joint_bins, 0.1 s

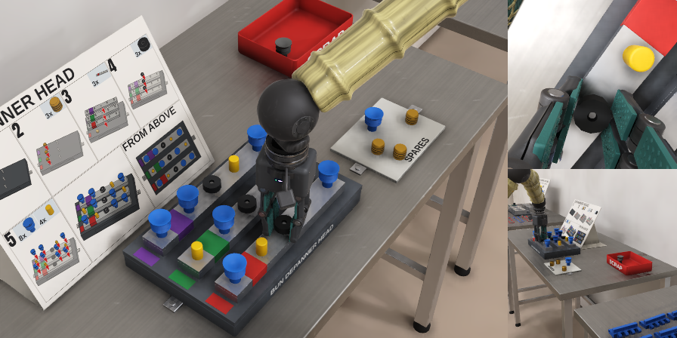R joints 151 31 36 118 -47 -63 137, 614 -152 932, 0 0 -100, 100 6 0, 31. Torso joints 429. Base. Camera 343 642 1871, 27 -66 -70, -93 -38 0

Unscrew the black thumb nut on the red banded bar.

128 128 128 128 128 128 128 33 128 128 128 128
